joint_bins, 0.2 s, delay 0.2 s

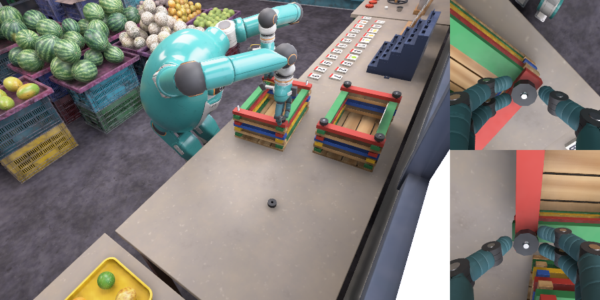R joints 145 68 -102 101 -64 83 146, 508 -165 953, 0 0 -100, -3 100 0, 29, tips 0 -24 145, 12 22 146, -12 24 147. L joints 115 63 -51 132 -67 103 -140, 346 118 953, 0 0 -100, -52 86 0, 31, tips 0 25 146, 12 -22 146, -12 -24 147. Torso joints 356. Base. Camera 745 -940 1585, -39 61 -69, 89 45 -10

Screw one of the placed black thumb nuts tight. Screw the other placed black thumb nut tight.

125 128 134 128 126 131 45 66 128 128 128 128 128 128 128 128 128 140 133 116 129 131 120 210 67 128 128 128 128 128 128 128 128 128 127 128 128 128
